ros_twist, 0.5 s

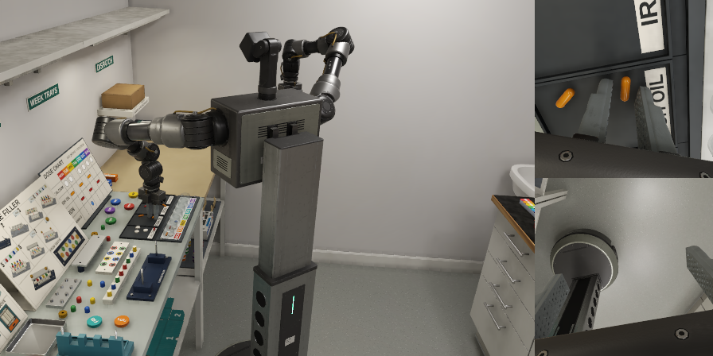R 484 -446 1287, 0 0 -100, 0 -100 0, 110. L 461 266 917, 0 0 -100, -89 -46 0, 23. Base. Camera -1284 973 1932, 73 -55 -41, -58 -81 5

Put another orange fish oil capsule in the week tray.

right_twist: {linear: {x: 0.000, y: 0.000, z: 0.000}, angular: {x: 0.00, y: 0.00, z: 0.00}}
right_gripper: {position: 0.110}
left_twist: {linear: {x: 0.000, y: 0.000, z: -0.001}, angular: {x: 0.00, y: 0.00, z: 0.00}}
left_gripper: {position: 0.007}
cmd_vel: {linear: {x: 0.000, y: 0.000}, angular: {z: 0.000}}
